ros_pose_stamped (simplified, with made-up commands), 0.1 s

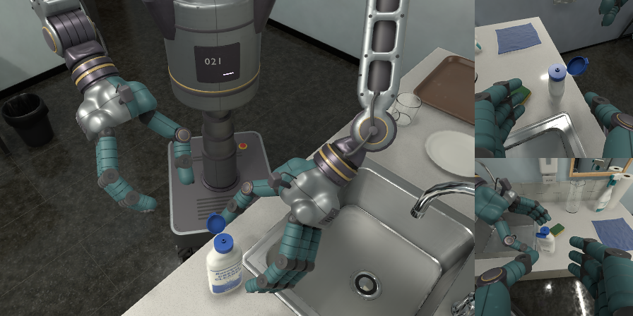R 761 -173 1188, 65 41 -64, 54 -84 0, 72, tips 0 -51 232, 37 49 235, 0 49 235, -37 49 235. L 853 -14 1068, 20 -69 -70, -96 -28 0, 150, tips 0 90 232, 37 -88 235, 0 -88 235, -37 -88 235. Camera 1245 -93 1782, -67 10 -74, 15 99 0
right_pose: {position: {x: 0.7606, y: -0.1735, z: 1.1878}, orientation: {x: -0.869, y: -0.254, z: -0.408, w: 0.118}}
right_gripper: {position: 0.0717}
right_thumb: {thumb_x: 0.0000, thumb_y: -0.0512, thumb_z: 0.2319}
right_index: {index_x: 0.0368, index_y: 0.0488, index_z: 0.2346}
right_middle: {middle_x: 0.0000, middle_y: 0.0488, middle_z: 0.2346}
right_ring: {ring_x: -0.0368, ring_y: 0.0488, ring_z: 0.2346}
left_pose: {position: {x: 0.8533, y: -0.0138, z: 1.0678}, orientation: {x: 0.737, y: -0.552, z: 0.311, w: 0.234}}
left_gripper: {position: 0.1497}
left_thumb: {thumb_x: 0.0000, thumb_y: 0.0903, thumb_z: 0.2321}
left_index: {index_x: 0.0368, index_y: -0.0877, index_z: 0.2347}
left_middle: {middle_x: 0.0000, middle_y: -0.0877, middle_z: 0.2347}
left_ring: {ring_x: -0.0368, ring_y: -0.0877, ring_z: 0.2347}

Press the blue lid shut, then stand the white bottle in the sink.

right_pose: {position: {x: 0.7622, y: -0.1712, z: 1.1841}, orientation: {x: -0.869, y: -0.254, z: -0.408, w: 0.118}}
right_thumb: {thumb_x: 0.0000, thumb_y: -0.0518, thumb_z: 0.2321}
right_index: {index_x: 0.0369, index_y: 0.0485, index_z: 0.2350}
right_middle: {middle_x: 0.0000, middle_y: 0.0485, middle_z: 0.2350}
right_ring: {ring_x: -0.0369, ring_y: 0.0485, ring_z: 0.2350}
left_pose: {position: {x: 0.8544, y: -0.0214, z: 1.0631}, orientation: {x: 0.738, y: -0.552, z: 0.311, w: 0.234}}
left_gripper: {position: 0.1268}
left_thumb: {thumb_x: 0.0000, thumb_y: 0.0783, thumb_z: 0.2321}
left_index: {index_x: 0.0369, index_y: -0.0757, index_z: 0.2347}
left_middle: {middle_x: 0.0000, middle_y: -0.0757, middle_z: 0.2347}
left_ring: {ring_x: -0.0369, ring_y: -0.0757, ring_z: 0.2347}
